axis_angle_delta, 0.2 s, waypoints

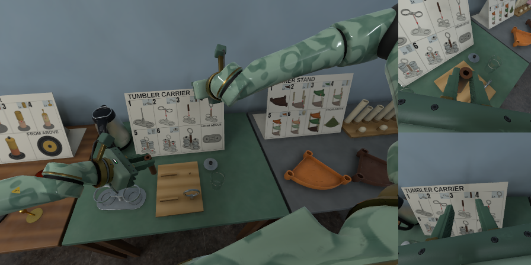R 548 -225 1142, 83 -4 -55, -5 -100 0, 40. L 428 9 1020, 33 -76 -56, -92 -39 -2, 19. Base. Camera 111 -30 1463, 61 -25 -75, -38 -92 0

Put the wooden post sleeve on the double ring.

right position: 0.0 0.0 0.0; rotation: -0.50 0.29 -0.82 0.1
left position: -0.7 4.9 1.4; rotation: -0.04 0.02 1.00 5.8; gripper: 0.0
base: 0.0 0.0 0.0
